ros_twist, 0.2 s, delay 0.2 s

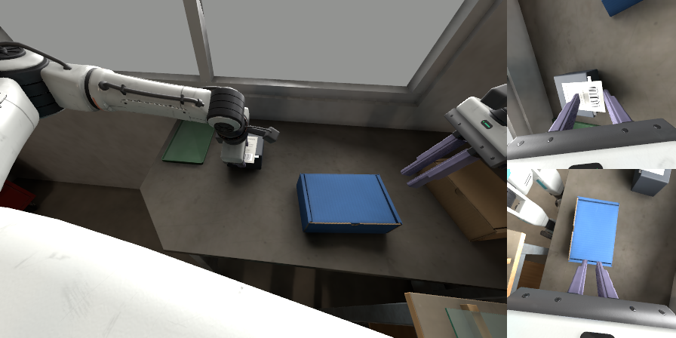R 485 -253 916, -7 27 -96, 96 27 0, 22. L 506 169 833, 41 7 -91, -90 -15 -42, 58. Base. Head 17 53. Camera 141 22 1272, 58 18 -80, 30 -96 0

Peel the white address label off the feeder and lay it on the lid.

right_twist: {linear: {x: 0.000, y: 0.000, z: 0.000}, angular: {x: 0.00, y: 0.00, z: 0.00}}
right_gripper: {position: 0.022}
left_twist: {linear: {x: 0.010, y: -0.003, z: 0.031}, angular: {x: 0.00, y: 0.00, z: 0.04}}
left_gripper: {position: 0.028}
cmd_vel: {linear: {x: 0.000, y: 0.000}, angular: {z: 0.00}}
head: {pan: 0.00, tilt: 0.00}
